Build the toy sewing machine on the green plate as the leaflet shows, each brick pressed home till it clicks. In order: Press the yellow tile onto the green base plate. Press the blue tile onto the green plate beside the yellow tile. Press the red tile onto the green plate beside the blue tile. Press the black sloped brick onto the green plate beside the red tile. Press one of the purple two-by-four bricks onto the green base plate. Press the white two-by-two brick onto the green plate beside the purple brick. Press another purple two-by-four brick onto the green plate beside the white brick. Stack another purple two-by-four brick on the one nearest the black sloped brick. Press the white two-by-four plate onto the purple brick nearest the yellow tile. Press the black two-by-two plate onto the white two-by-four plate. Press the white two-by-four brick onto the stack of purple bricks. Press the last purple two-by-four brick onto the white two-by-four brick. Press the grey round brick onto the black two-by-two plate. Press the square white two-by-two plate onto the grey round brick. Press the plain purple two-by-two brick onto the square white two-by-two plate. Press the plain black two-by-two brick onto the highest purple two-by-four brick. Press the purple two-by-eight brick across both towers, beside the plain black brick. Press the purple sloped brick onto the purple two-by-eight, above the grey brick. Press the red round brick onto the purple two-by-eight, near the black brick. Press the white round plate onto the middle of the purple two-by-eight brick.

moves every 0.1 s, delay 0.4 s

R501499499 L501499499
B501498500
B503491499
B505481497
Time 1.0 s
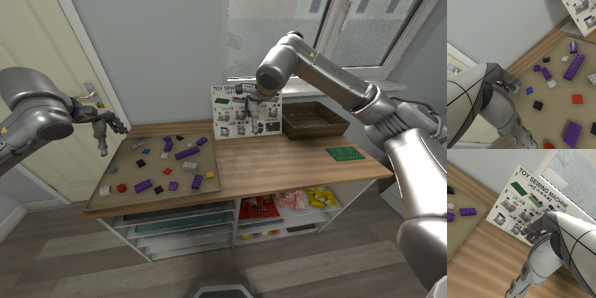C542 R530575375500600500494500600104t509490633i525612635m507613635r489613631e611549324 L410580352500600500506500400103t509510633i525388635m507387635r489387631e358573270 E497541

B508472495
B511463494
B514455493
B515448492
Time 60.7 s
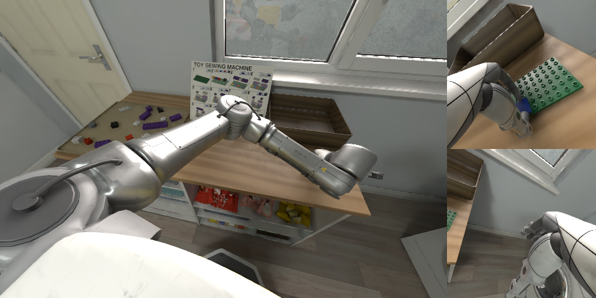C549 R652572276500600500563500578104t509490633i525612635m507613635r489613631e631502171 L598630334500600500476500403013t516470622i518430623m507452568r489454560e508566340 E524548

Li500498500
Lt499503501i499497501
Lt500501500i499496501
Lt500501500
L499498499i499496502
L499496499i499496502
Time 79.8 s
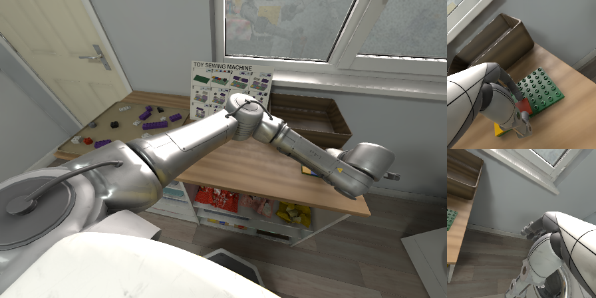C549 R652572276500600500563500578104t509490633i525612635m507613635r489613631e631502171 L606627332500600500472500404013t516470623i518430624m507451568r489453560e514563335 E524548

L499507500t501493498i501506497
Lt500498499i500502499
Lt500499500i500499501
L499503500t500501500i500499501
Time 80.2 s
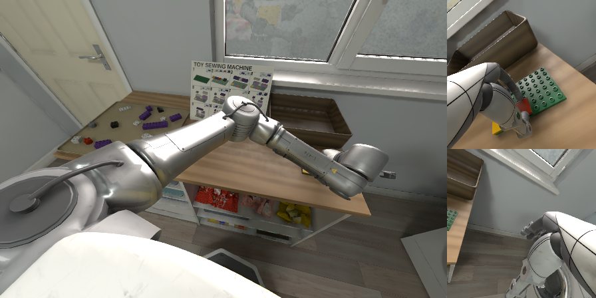C549 R652572276500600500563500578104t509490633i525612635m507613635r489613631e631502171 L606628332505600499476500403013t516470623i518430624m507451568r489453560e513565336 E524548

Li500498501
Lt500501500
Lt499503500i499496500
Lt499504501i499496500
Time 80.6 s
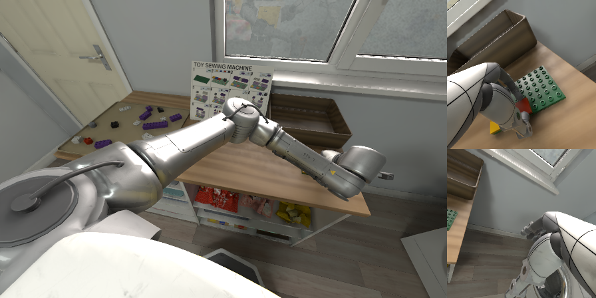C549 R652572276500600500563500578104t509490633i525612635m507613635r489613631e631502171 L606629333505600499476501403014t516471622i518430623m507451568r489453560e513566336 E524548

Li499495500
Lt500501500
Lt500499500i500497501
L498498500
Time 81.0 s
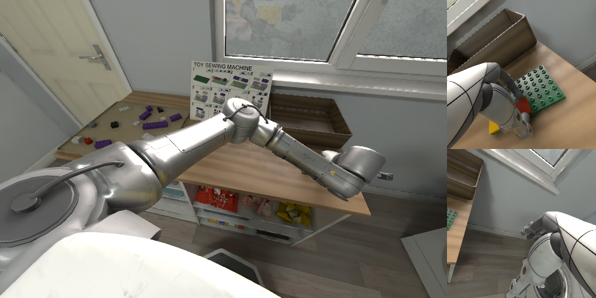C549 R652572276500600500563500578104t509490633i525612635m507613635r489613631e631502171 L606630333505600499476500403017t516473622i518428624m507451568r489453560e512567336 E524548

L499495500t500499500
L499492500i500499501
L499491499t500497500i499502500m500502512r501503511e502493500
L499493499500500501500t501494499i500506499
